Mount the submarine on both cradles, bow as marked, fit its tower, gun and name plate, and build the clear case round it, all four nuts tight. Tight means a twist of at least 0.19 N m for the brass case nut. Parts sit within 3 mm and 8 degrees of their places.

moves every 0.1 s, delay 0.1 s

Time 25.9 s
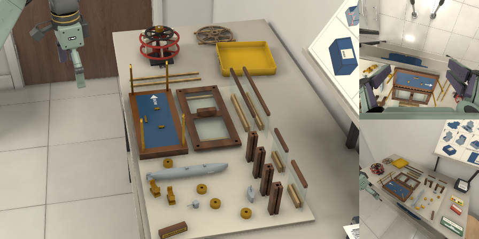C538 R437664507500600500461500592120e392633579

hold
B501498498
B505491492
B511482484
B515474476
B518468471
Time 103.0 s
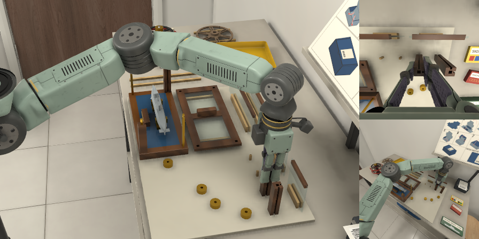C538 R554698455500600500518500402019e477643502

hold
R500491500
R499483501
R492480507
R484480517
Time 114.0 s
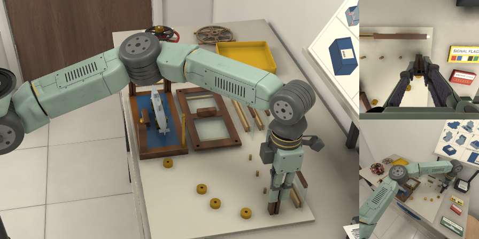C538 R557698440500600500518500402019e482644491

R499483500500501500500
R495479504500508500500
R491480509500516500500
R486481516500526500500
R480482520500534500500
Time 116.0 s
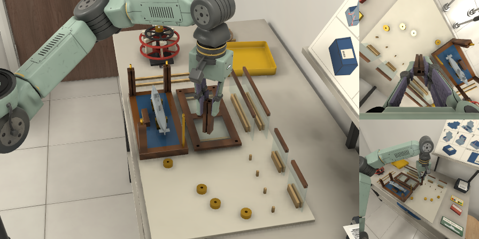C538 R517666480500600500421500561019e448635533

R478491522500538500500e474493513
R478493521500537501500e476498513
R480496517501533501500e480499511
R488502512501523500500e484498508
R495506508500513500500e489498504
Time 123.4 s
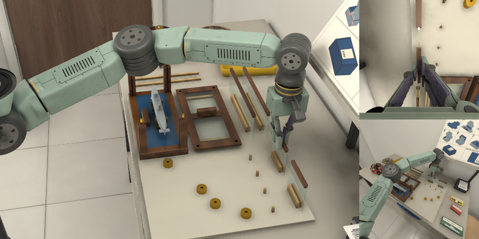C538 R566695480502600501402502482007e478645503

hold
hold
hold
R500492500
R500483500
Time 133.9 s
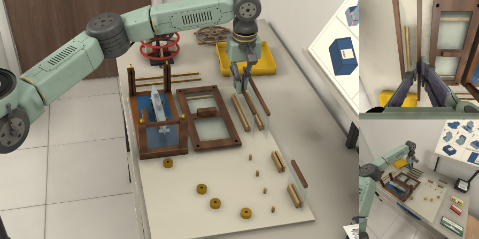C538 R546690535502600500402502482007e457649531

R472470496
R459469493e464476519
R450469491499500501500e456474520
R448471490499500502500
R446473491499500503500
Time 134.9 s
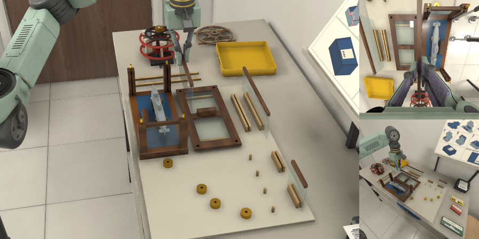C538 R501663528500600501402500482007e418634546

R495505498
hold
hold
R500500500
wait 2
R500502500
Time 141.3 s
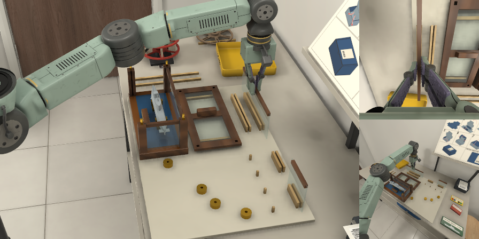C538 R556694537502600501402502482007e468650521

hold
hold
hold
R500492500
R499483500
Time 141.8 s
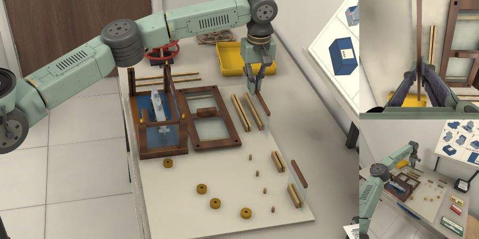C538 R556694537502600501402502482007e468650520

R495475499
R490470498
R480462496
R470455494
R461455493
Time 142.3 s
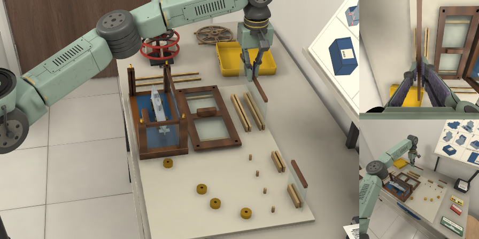C538 R550678536502600501402503482007e461640525

R455459492499500501500
R449467491
R446474490
R442483490
R441490490
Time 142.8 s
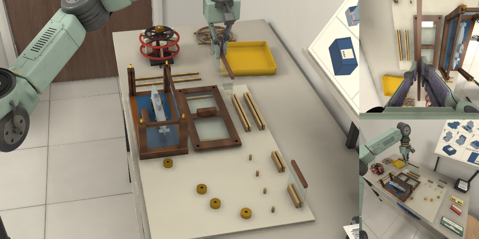C538 R523659531503600501402503482007e435631539

R440497489499500502500
R440502489
R440505489
R441506490
R446508491
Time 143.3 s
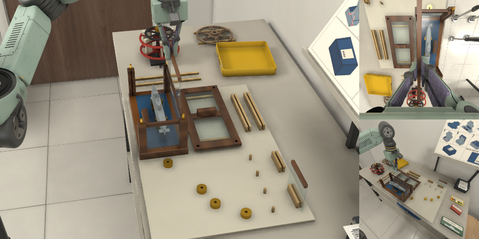C538 R490659526502600502402502482007e406633547

R453510493e453498499
R468512495499500502500e464494496
R484511496e483499498
R495507497
R499502499
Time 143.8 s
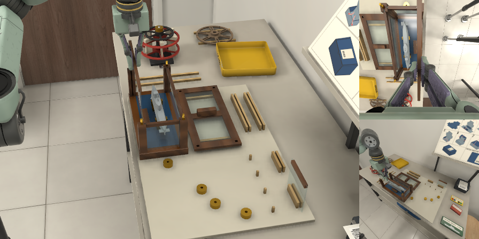C538 R473665522500600501402500482007e391633547

hold
hold
hold
R500503500
R500505500
R500506500
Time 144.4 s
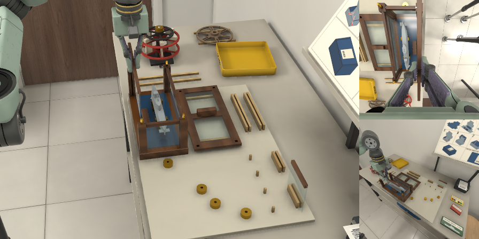C538 R473666522500600501402500482007e391634547

R500505500
R500503500
hold
hold
R500506500
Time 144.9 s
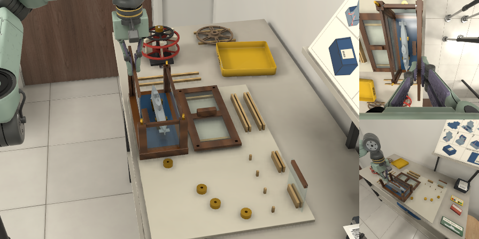C538 R473668522500600501402500482007e391634547

R500515500
R500525500
R500533500
R500535500
R500532500
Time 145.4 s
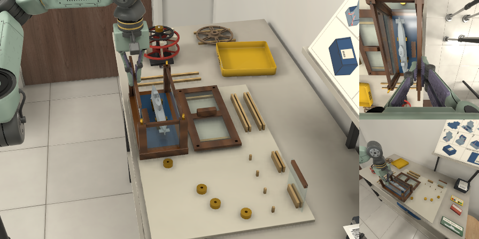C538 R473680522500600501402500482007e389641550

R500523500
R500514500
R500506500
hold
hold
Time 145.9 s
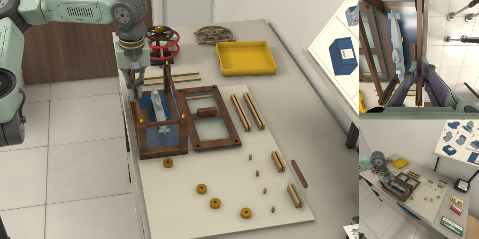C538 R473689522500600501402500482007e389645551

R500501500500500500510
R500501500500500500509
hold
hold
hold
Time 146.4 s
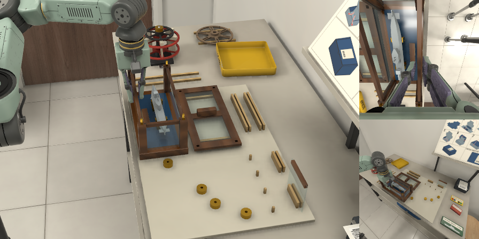C538 R473689522500600501402500482016e389645551

hold
hold
hold
hold
R500490500
R501481499
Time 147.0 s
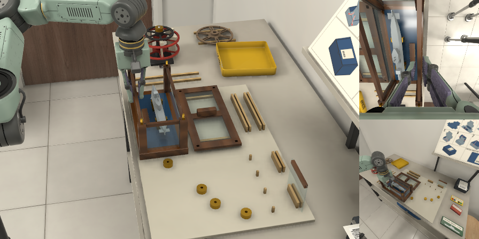C538 R473689522500600501402500482016e389644551

R509477493
R520477486
R533482476
R543487469500500500506
R548492465
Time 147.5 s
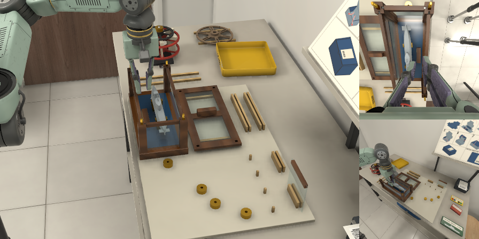C538 R484677514500600500402500482016e406636548

R547495466
R548497465
R549499464e551490479
R549500464500500498500
R549501465
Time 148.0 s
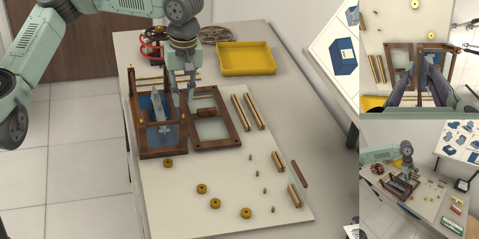C538 R510675495500600501402500482022e436630537

R549502466
R549502465
R548503465
R549504465
R550505465
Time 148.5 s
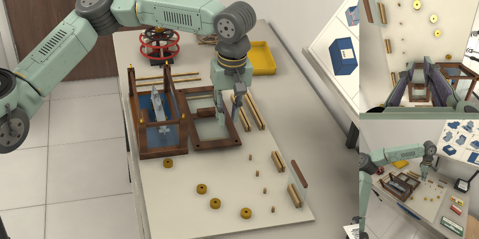C538 R537676475500600500402500482022e462631517

R549506466500500498500
R548509467
R547512467
R545516470
R537519477
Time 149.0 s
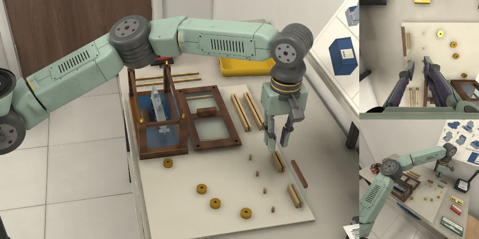C538 R563680456501600500402501482022e482639486

R523519485
R510517493
R503510500
R501503501
hold
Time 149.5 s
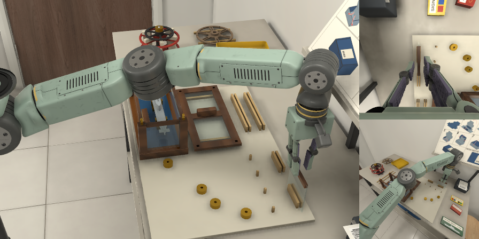C538 R571687451502600500402502482022e485644477

hold
hold
R500508501
R500515500
R501517500
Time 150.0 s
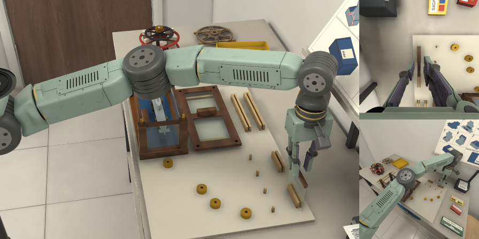C538 R571691451502600500402502482022e485645479

R501514500
R500508500
hold
hold
R500500500500500500478
hold
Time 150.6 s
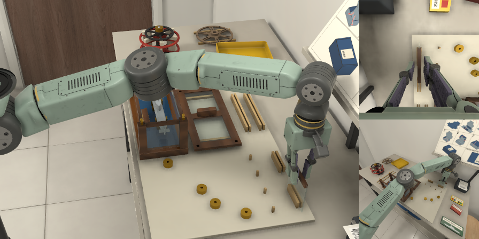C538 R571694451502600500402502482022e486647480

hold
hold
hold
hold
hold
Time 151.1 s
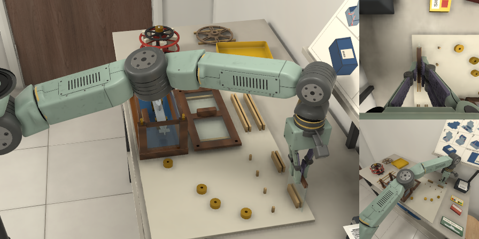C538 R571694451502600500402502482007e486647480

hold
hold
hold
R500492500
R499483501500499500500
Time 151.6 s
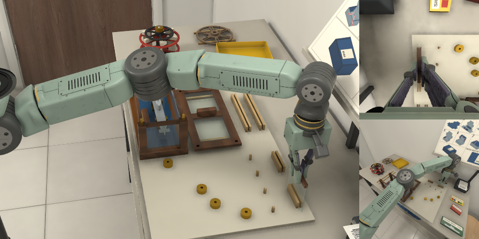C538 R571694451502600500402502482007e486646480

R495479505500497500500
R489479512500495500500
R479479525500490500500
R469480535500485501500
R465481539499483501500
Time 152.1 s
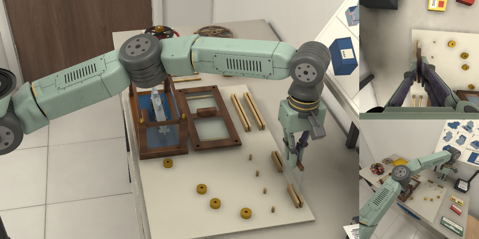C538 R564683459503600501404503471007e479638494

R463482541499482501500
R463483542499481501500
R463484542500481501500
R463485542500482502500
R463485542500482502500e465494534
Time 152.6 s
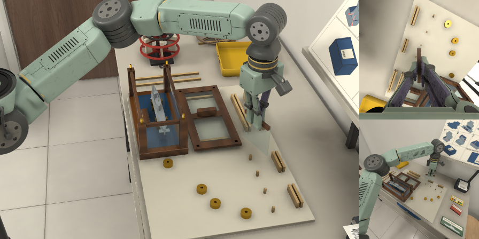C538 R544674481502600501420503440007e460629519

R463485542499481501500e464497533
R463485542499481501500e462494528
R463485542500482501500
R463485542500482501500
R463486542500481501500
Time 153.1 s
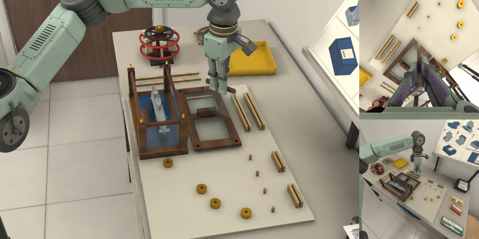C538 R524665504501600501445502416007e438626534

R462487543500481501500e461499518
R462487543500481501500e464507519
R463489543499481501500
R463491543499481501500
R462492543500481501500e462503509
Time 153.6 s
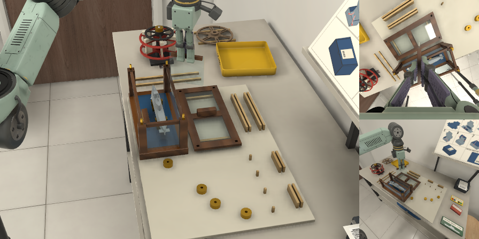C538 R503659527500600500479500402007e416626542

R462495543500482501500e466510510
R463500543500481501500e466512509
R466508539500482500500e467511507
R471516532500485500500e469509505
R483519518500492501500e479503501
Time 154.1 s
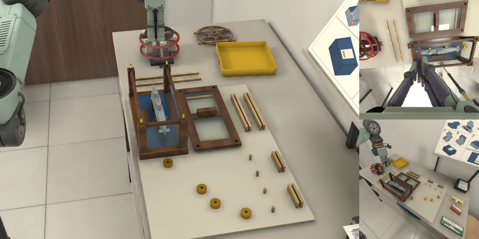C538 R483659550500600500513500401007e398632547

R494517508e489501500
R499509502501500500500
R500503500
hold
hold
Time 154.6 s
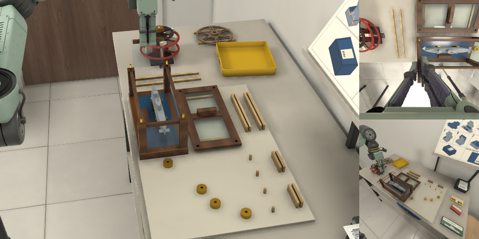C538 R480665553500600500518500402007e395632547

hold
R500505500
R500509500
R500506500
hold
R500500500
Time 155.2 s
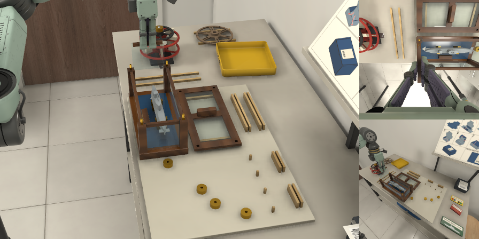C538 R480667553500600500518500402007e394633547

hold
R500501500
R500507500
R500515500
R500525500
R500533500
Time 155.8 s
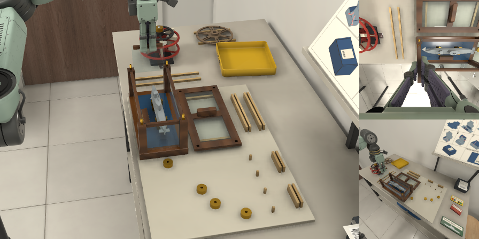C538 R480672553500600500518500402007e393636548

R500535500
R500532500
R500524500
R500514500
R500506500
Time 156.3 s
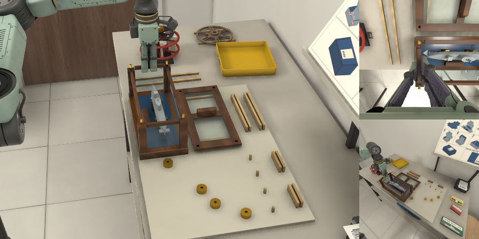C538 R480688553500600500518500402007e391643551

hold
R500501500
hold
R500500500
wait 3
R500500500500500500510
R500500500500500500509
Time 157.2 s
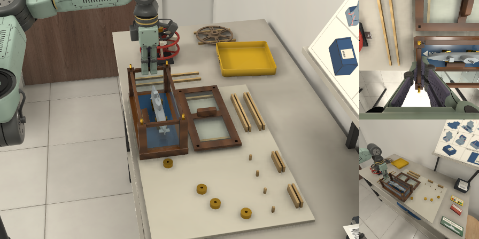C538 R480689553500600500518500402008e391643551

hold
hold
hold
hold
R500491500
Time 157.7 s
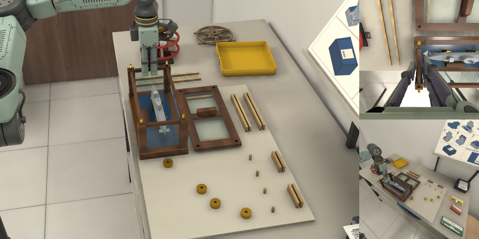C538 R480689553500600500518500402016e391643551

R502482499
R509478492
R519481483
R532485473
R542491465500500500513
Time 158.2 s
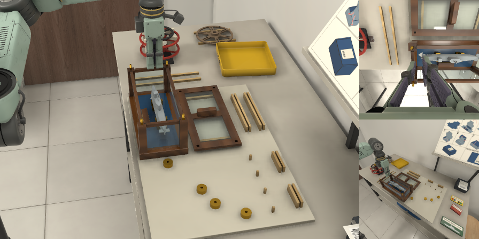C538 R489679546500600500518500402016e401637549

R546499463
R547507464
R546520471
R543532479
R535539489
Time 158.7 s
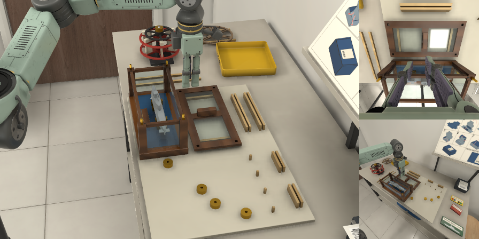C538 R514686529499600500518500402029e426638545

R527541495
R517532499
R509521502
R503510502
R500503501
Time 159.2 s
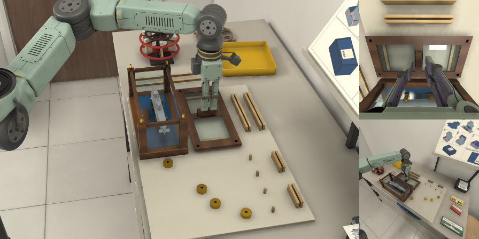C538 R522701528499600500518500402029e434645544

hold
hold
hold
R500508501
R500516501
R500517500
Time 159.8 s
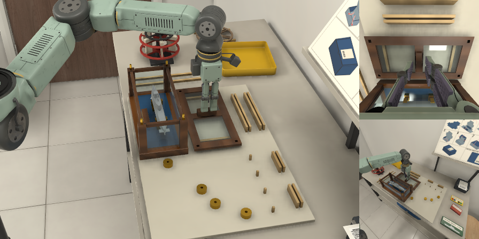C538 R522703528500600500518500402029e434647545

R500514500
R500508500
hold
hold
R500500500500500500471
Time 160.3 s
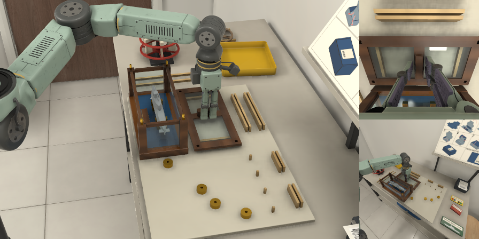C538 R522708528500600500518500402029e434649546

hold
hold
hold
hold
hold
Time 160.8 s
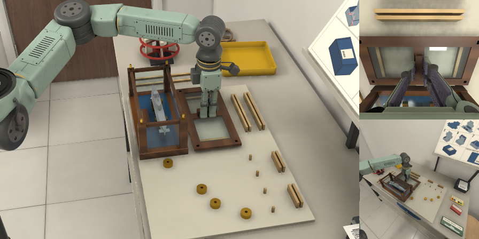C538 R522708528500600500518500402016e434649546

hold
hold
hold
hold
R500490500
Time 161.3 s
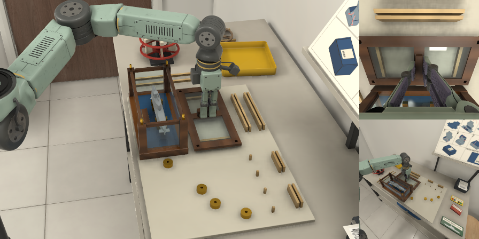C538 R522708528500600500518500402016e434649546

R500478500
R499461500
R497448499
R494442498
R489443498
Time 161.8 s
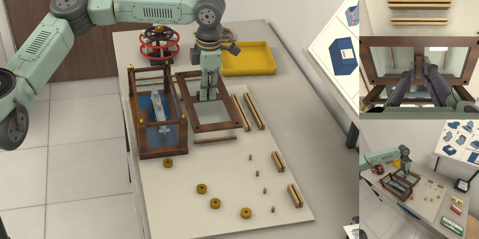C538 R521686528500600500518500402016e433638543

R481457497
R472472495
R459486493
R447494491
R445501491
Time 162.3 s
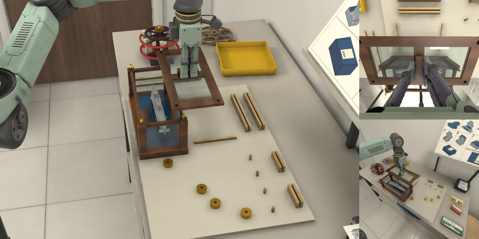C538 R502672524501600501518501402016e416630544

R449505492e455506509
R466510494e471508506
R484512496
R495509498
hold
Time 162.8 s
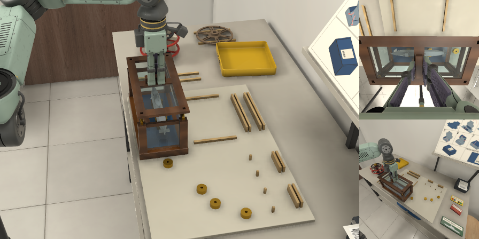C538 R487676522500600500518500402016e402633547

hold
hold
hold
R500502500
R500505500
R500506500
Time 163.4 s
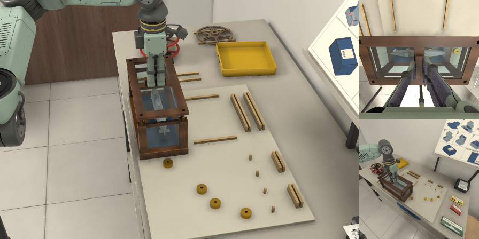C538 R487678522500600500518500402016e402633547

R500504500
R500502500
hold
hold
hold
R500503500
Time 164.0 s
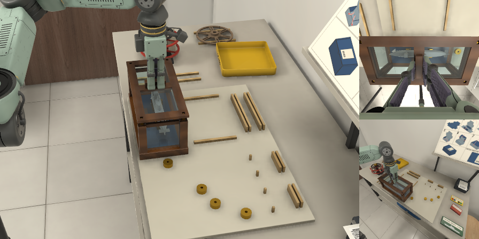C538 R487679522500600500518500402016e402634548

R500507500
R500508500
R500506500
R500503500
R500501500
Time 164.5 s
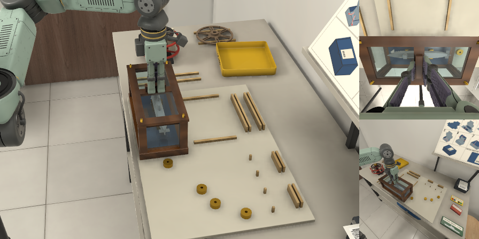C538 R487682522500600500518500402016e401635548

hold
hold
R500501500500500500510
R500501500500500500507
hold
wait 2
